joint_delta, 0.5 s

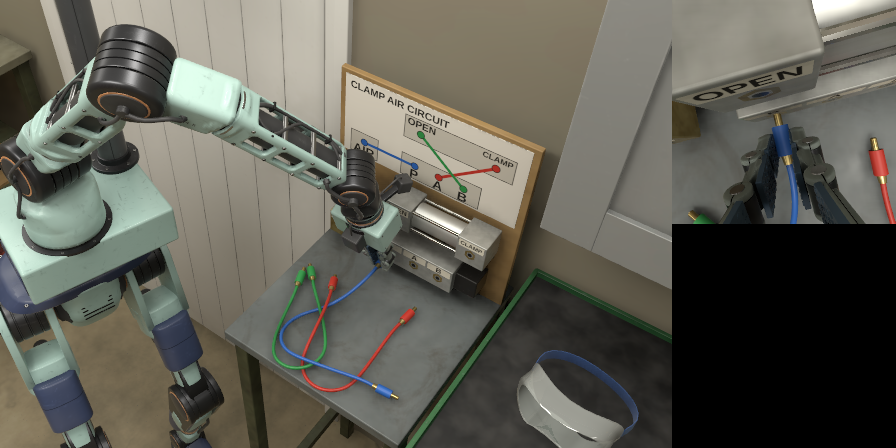R joints -16 40 38 104 -9 33 -56, 345 436 72, -11 33 -94, 95 31 0, 14. Torso joints 420. Base. Camera 1011 -149 1075, -56 41 -72, 58 81 1

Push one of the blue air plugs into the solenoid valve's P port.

R483513507482505496506487 B500500500
